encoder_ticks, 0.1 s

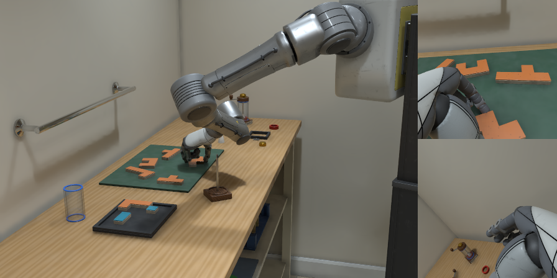R joints -30 33 77 135 -93 79 -115, 293 -484 403, 70 55 -47, 57 -82 -10, 104, tips 9 -10 133, 25 112 135, 7 113 135, -11 113 131. L joints 53 41 -94 105 8 -75 152, 622 108 26, 28 -35 -89, -76 -65 2, 32, tips 13 -16 134, 16 -82 135, 7 -47 76, -11 -43 68. Torso joints 821. Base. Camera -468 1495 600, 57 -77 -27, -81 -59 -1
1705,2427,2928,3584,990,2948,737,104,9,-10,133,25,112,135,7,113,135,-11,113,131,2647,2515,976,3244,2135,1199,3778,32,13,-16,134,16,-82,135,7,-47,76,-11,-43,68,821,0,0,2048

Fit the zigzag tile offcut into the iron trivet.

1705,2426,2928,3585,991,2948,737,104,9,-10,133,25,112,135,7,113,135,-11,113,131,2654,2525,985,3268,2145,1185,3770,17,14,-30,132,17,-68,133,7,-47,73,-11,-43,65,821,0,0,2048
